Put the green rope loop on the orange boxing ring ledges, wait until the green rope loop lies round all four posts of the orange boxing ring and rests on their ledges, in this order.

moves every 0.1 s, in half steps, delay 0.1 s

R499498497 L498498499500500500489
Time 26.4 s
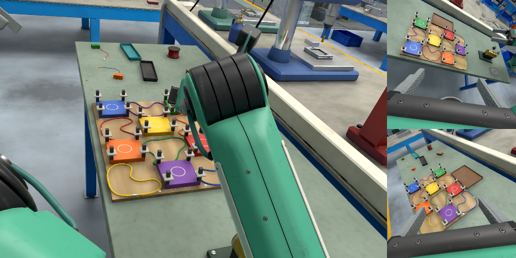C531 R519566382507557582599505488110e549594274 L419556421579561496522466409110e318594429

R504496495 L523508501501494503500
R512492492500498500500 L562526502503486508478
R520490489500496500500 L587538503504482512500
R522490488500496500500 L594538504504480512489
R518490488500496500500 L594538504504478512500
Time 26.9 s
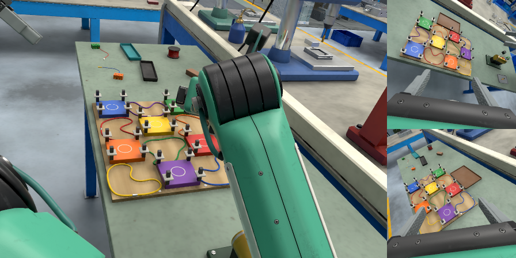C531 R523565381505557582599505490110e548594271 L436563422574567507535470411076e333593434

R518490488 L591538505504478512488
R518490488500496500500 L591538505504478512500e599498506
R518488488 L592538503504478510489e600498500
R520488489501496498500 L589538504506480511500e595494495
R518490488501496498500 L589538504505480513489
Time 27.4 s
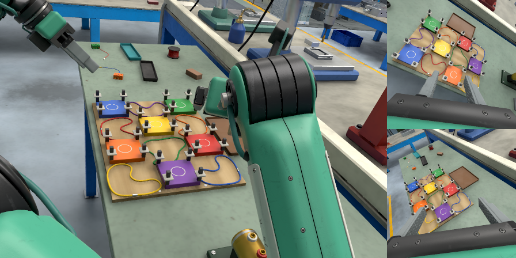C531 R528562378503557582600505493110e547595268 L461574424563574523555478419053e359591436

R518490488500496500500 L591538505504478512500
R518488488 L593538505504478510488
R515490489500496500500 L589538504504480510500e582464490
R517490490 L589536504504480512489e577442497
R517488490500496500500 L588536506504478512500e581450486
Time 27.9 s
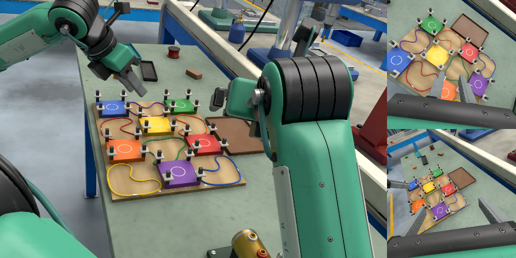C531 R534560375500557582600505497110e546596267 L487585426548580536572488431019e382583434

R517488490 L589538504504478510495e584452478
R518488488500496500500 L581540503504480510500e578458473
R518490488 L568544504503484510500e569476468
R517488490501496498500 L552550504503486508500e557494465
R515488489 L540556501502486505500e545486473
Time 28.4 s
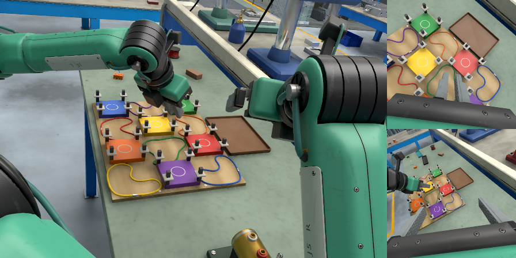C531 R540557372497557582600505501110e546597266 L509599427532583547584499445014e402574426

R510490491500498500500 L525542502501490503500e530482484
L508516501
L498500499500500500500
R496498500
L498498499
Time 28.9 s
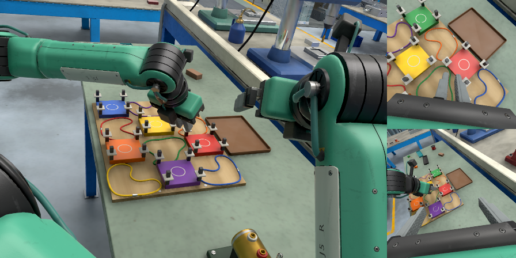C531 R541556372496557582600505501110e546596266 L511603427529583548585500448014e406572425

hold
hold
R496496498 L496498498
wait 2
L496500498
L497518497
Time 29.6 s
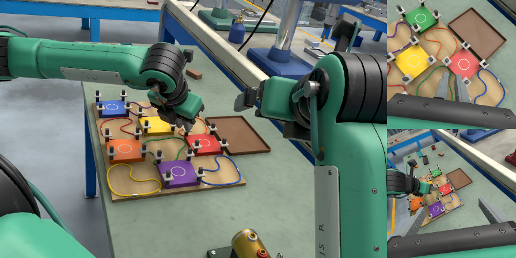C531 R541556372496557582600505501110e546596266 L511603427529583548585500448014e406572425

L495538496
L495546496
L496542498
L498536499
L498528499
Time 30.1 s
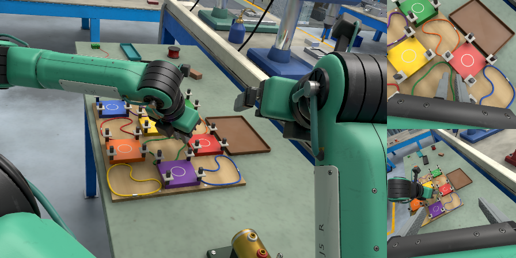C531 R541556372496557582600505501110e546596266 L511614427529583548585500448014e405578423

L498520499
L498514499
L498506499
hold
hold
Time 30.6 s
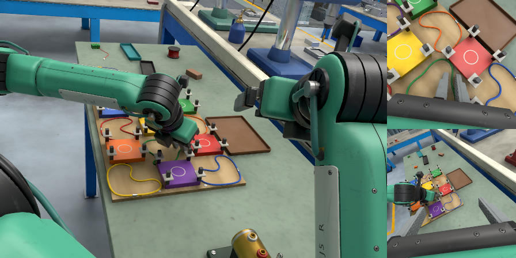C531 R541556372496557582600505501110e546596266 L511618427529583548585500448014e404579423

L496500498500500500495
hold
L498500499500500500497
hold
L498500499500500500497
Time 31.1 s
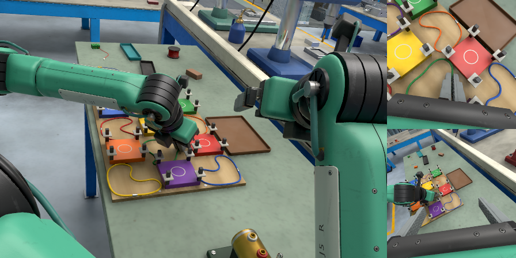C531 R541556372496557582600505501110e546596266 L511618427529583548585500448003e404579423

hold
hold
L498500499500500500504
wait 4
L494470500500508500500
L490440498500514500500
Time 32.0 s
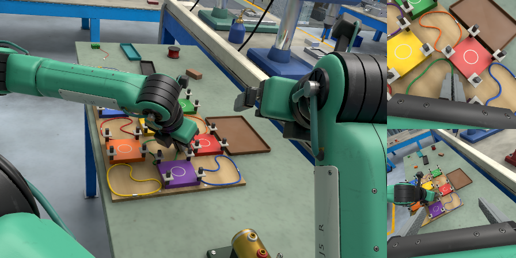C531 R541556372496557582600505501110e546596266 L511616427530583547584500446003e404578424

L488428497499516497500
L486430497499518497500
L488436497501524498500
L490444498501528498500
L489450495501532498500
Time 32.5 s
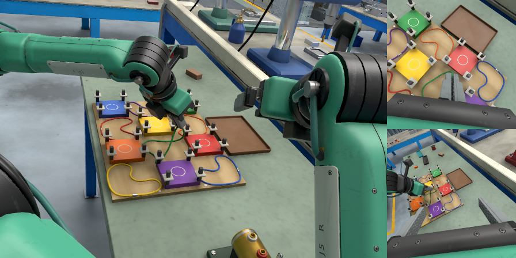C531 R541556372496557582600505501110e546596266 L508599426540582540571499430003e398571430

R496498498 L486454497501534498500
L487456495500536496500
L489458495500536496500
L488458497501536498500
L486458497501534498500
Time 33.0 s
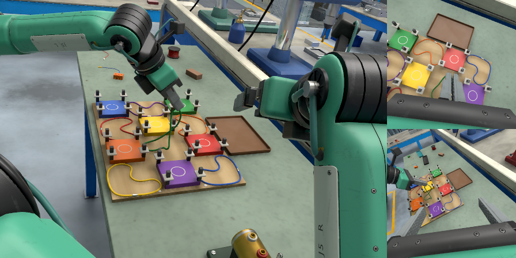C531 R541556372496557582600505501110e546596266 L505587425553581525544499410003e389567435

L487458495500534496500
L488458497499536497500
L487458499501536498500
L487458499502536496500
L489458500500536496500
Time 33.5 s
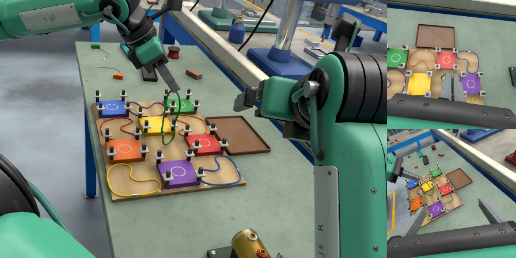C531 R541556372496557582600505501110e546597266 L502576425560579506513498401003e383563439

L489456500499536497500
L489456500501534498500
L487458501501534498500
L484464502499536497500
L481472505500536496500
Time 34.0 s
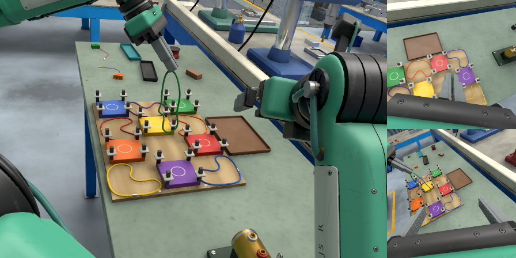C531 R541556372496557582600505501110e546597266 L500566425561578485479498402003e381560440

L473486508502534496500
L465496512501534498500
L467502512501530498500
L469504511501526498500
L472504510501524498500
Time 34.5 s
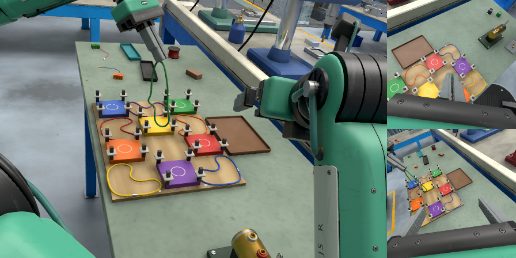C531 R541556372496557582600505501110e546597266 L492565428556577469451500413003e378562441

L475502509500522500500
L483500504500512500500
hold
L496498498
hold
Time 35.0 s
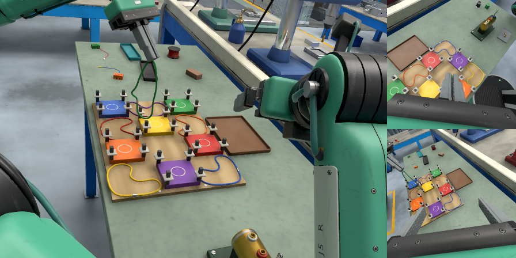C531 R541556372496557582600505501110e546597266 L489565430553577463443500418003e376563441

hold
hold
hold
L496498500
hold
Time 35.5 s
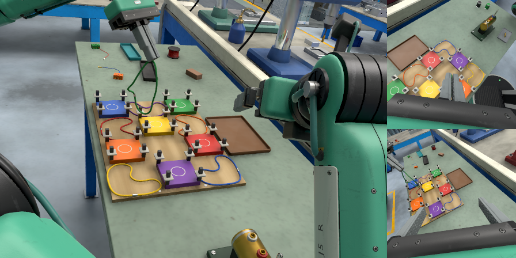C531 R541556372496557582600505501110e546597266 L489565430553577463443500418003e376563441

hold
hold
hold
hold
hold
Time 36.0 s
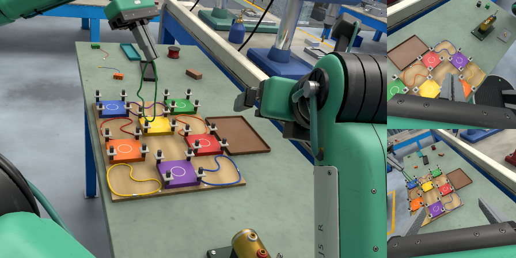C531 R541556372496557582600505501110e546597266 L489565430553577463443500418003e376563441

hold
hold
hold
hold
hold
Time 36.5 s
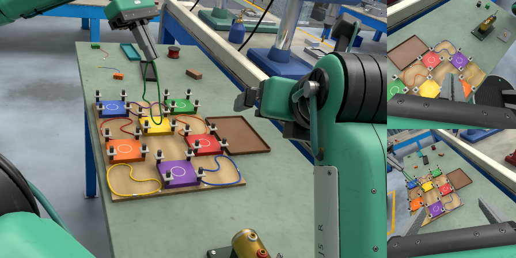C531 R541556372496557582600505501110e546597266 L489565430553577463443500418003e376563441

hold
hold
hold
hold
hold
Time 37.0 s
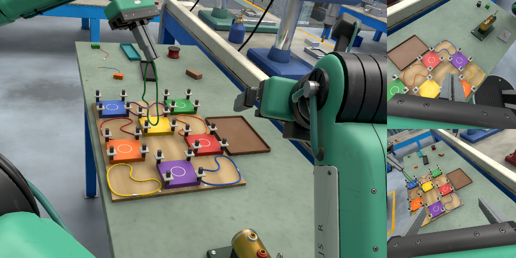C531 R541556372496557582600505501110e546597266 L489565430553577463443500418003e376563441

hold
hold
hold
hold
hold
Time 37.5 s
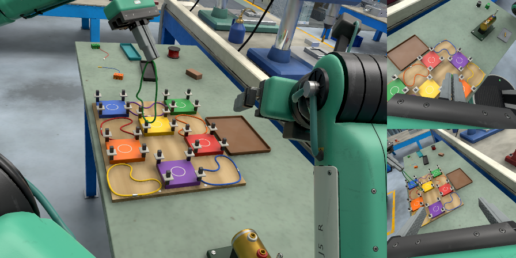C531 R541556372496557582600505501110e546597266 L489565430553577463443500418003e376563441

hold
hold
hold
hold
hold
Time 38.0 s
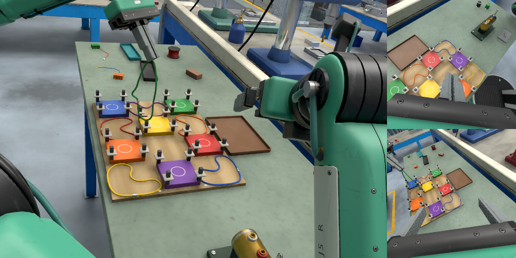C531 R541556372496557582600505501110e546597266 L489565430553577463443500418003e376563441

hold
hold
hold
hold
hold
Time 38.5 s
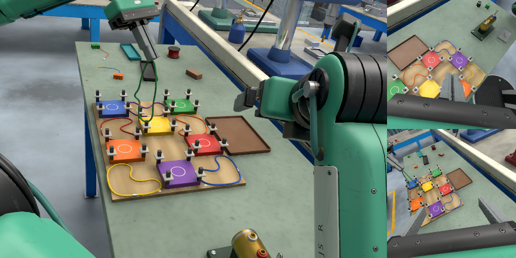C531 R541556372496557582600505501110e546597266 L489565430553577463443500418003e376563441

hold
hold
hold
hold
hold
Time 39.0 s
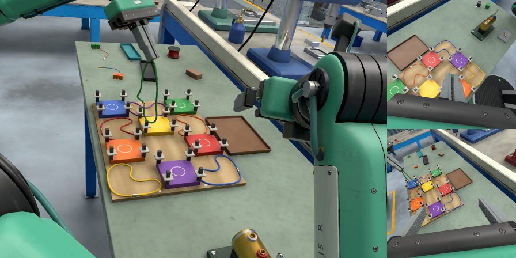C531 R541556372496557582600505501110e546597266 L489565430553577463443500418003e376563441

hold
hold
hold
hold
hold
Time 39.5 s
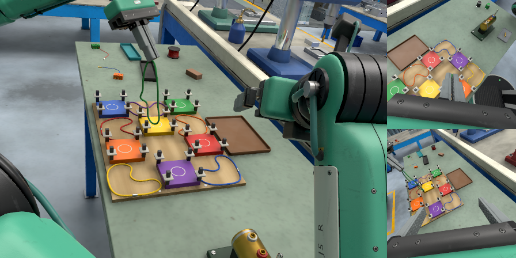C531 R541556372496557582600505501110e546597266 L489565430553577463443500418003e376563441

hold
hold
hold
hold
hold
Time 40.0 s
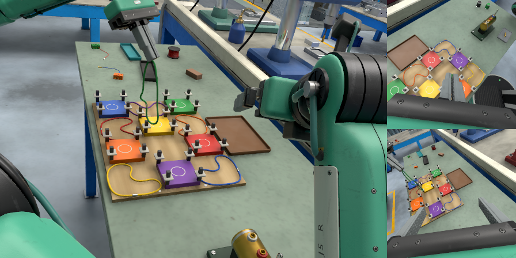C531 R541556372496557582600505501110e546597266 L489565430553577463443500418003e376563441

hold
hold
hold
hold
hold
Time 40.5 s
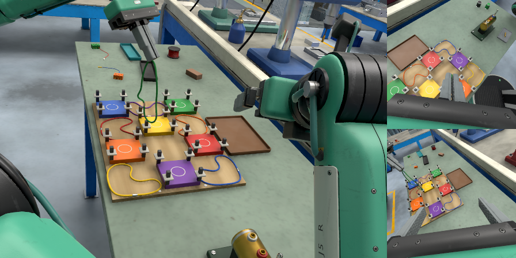C531 R541556372496557582600505501110e546597266 L489565430553577463443500418003e376563441

hold
hold
hold
hold
hold
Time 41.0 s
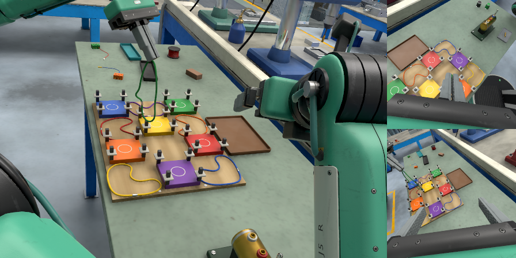C531 R541556372496557582600505501110e546597266 L489565430553577463443500418003e376563441

hold
hold
hold
hold
hold
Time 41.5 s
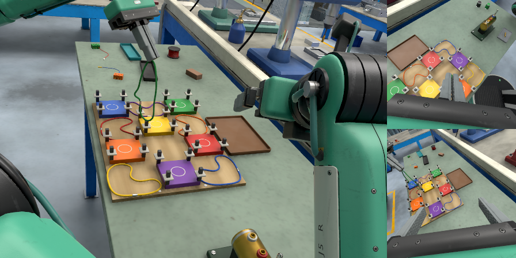C531 R541556372496557582600505501110e546597266 L489565430553577463443500418003e376563441

hold
hold
hold
hold
L492512493
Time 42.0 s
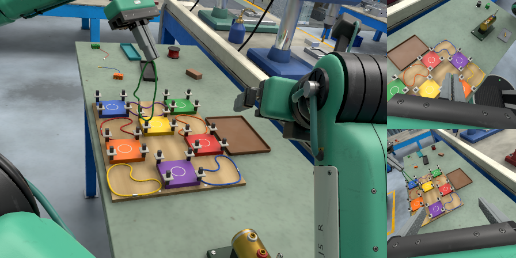C531 R541556372496557582600505501110e546597266 L489565430553577463443500418003e376563441

L488526487
L487524484
L485514479
L483506474502502501500
L482506471
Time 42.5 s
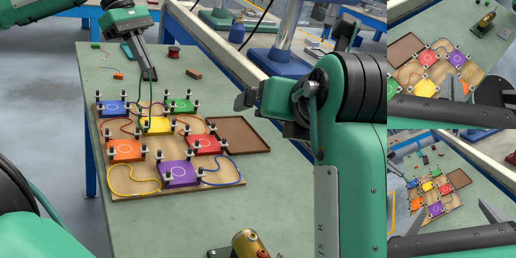C531 R541556372496557582600505501110e546597266 L486570425552577464443500418003e373567441

L481508468499500502500
L477512467499500502500
L474516463
L472518463502500501500
L464524462501500503500
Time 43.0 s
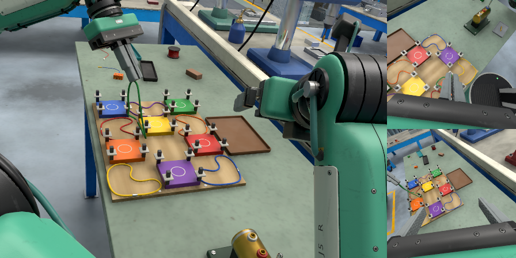C531 R541556372496557582600505501110e546597266 L480574416552578464443500418003e367571442

L458526466
L452528476501500503500
L447530487
L443530503
L440530514
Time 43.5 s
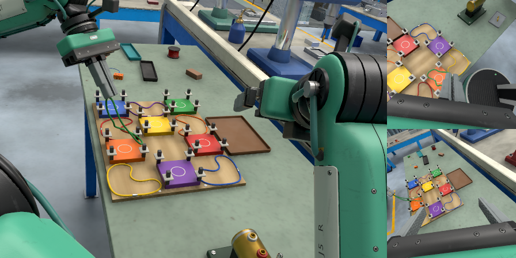C531 R541556372496557582600505501110e546597266 L467583411550579465443500418003e355577442

L443528524501502503500
L448532526
L457538515
L464540503
L477526497
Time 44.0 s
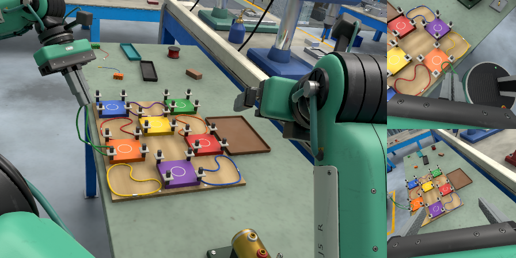C531 R541556372496557582600505501110e546597266 L455592415549580465442500418003e341582440

L490508498502500501500
hold
hold
hold
hold
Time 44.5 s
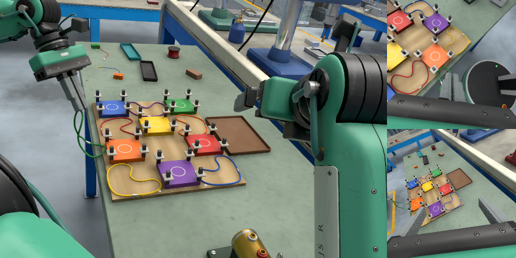C531 R541556372496557582600505501110e546597266 L454594415549580465442500418003e340582440

hold
hold
hold
hold
hold
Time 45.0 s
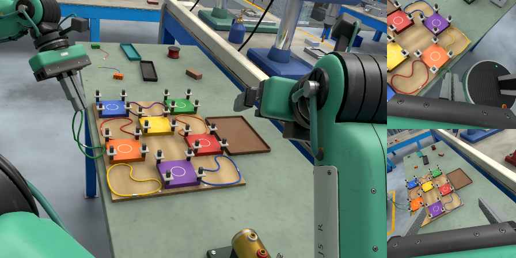C531 R541556372496557582600505501110e546597266 L454594415549580465442500418003e340582440

hold
hold
hold
hold
hold
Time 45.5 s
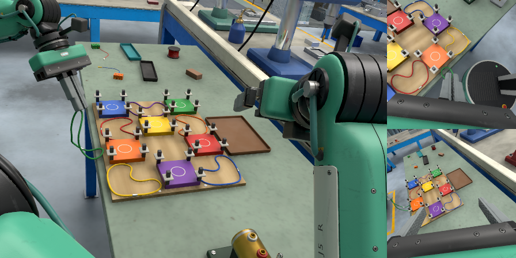C531 R541556372496557582600505501110e546597266 L454594415549580465442500418003e340582440

hold
hold
hold
hold
hold
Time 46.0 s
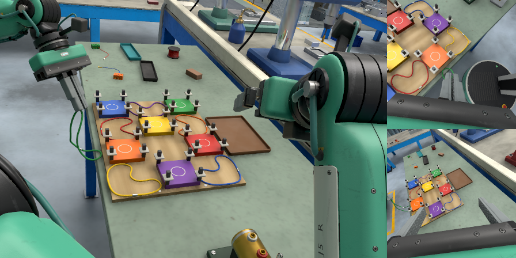C531 R541556372496557582600505501110e546597266 L454594415549580465442500418003e340582440

hold
hold
hold
hold
hold
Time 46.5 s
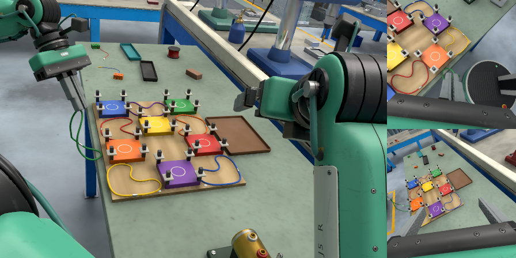C531 R541556372496557582600505501110e546597266 L454594415549580465442500418003e340582440

hold
hold
hold
hold
hold
